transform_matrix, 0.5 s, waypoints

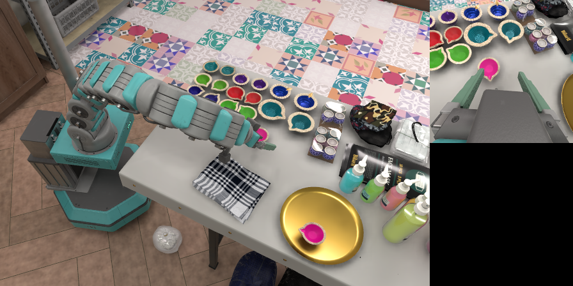R 701 -137 63, 43 50 -76, 76 -65 0, 77. Camera 642 -753 856, -8 59 -80, 99 14 0
matrix: 0.490 0.759 0.428 0.701 0.575 -0.651 0.496 -0.137 0.655 0.003 -0.756 0.063; gripper: 0.077

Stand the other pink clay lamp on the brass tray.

matrix: 0.353 0.883 0.309 0.679 0.668 -0.469 0.577 -0.122 0.655 0.002 -0.756 0.062
